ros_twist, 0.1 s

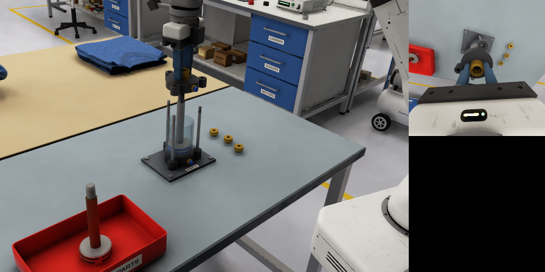R 519 363 255, 0 0 -100, 61 -79 0, 31. Camera -327 716 611, 77 -39 -50, -41 -91 7

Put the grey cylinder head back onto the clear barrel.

twist: {linear: {x: 0.005, y: 0.002, z: -0.073}, angular: {x: 0.00, y: 0.00, z: 0.00}}
gripper: {position: 0.000}
